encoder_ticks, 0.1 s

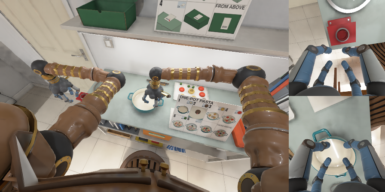R joints 25 83 -103 111 78 -80 -22, 560 12 137, 0 -1 -100, -35 94 -1, 67, tips 0 -43 179, 43 0 179, 0 43 179, -43 0 179. L joints -6 67 86 108 -69 -101 21, 476 649 170, 0 0 -100, 50 -87 0, 54, tips 0 37 179, 36 0 179, 0 -36 179, -36 0 179. Torso joints 445. Base. Camera 110 13 820, 58 9 -81, 15 -99 0
2332,2995,872,3314,2938,1134,1795,67,0,-43,179,43,0,179,0,43,179,-43,0,179,1980,2815,3023,3275,1259,903,2286,54,0,37,179,36,0,179,0,-36,179,-36,0,179,445,0,0,2048

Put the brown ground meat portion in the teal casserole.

2342,3002,879,3282,2953,1135,1705,67,0,-44,179,43,0,179,0,43,179,-43,0,179,1980,2815,3023,3275,1259,903,2287,54,0,37,178,37,0,178,0,-37,178,-37,0,178,445,0,0,2048
